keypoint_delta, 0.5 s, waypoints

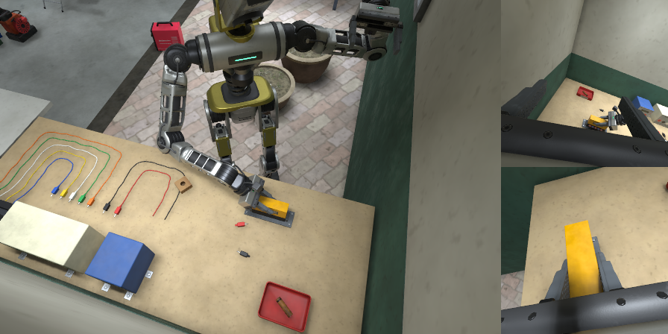R 55 977 435, 72 65 -25, -31 -2 -95, 36. L 327 517 701, -18 22 -96, -98 -9 16, 110. Base. Camera 1053, -2 85 52, 100 2 0

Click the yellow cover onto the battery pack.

R499507498491497469514499536 L500500500 B500500500
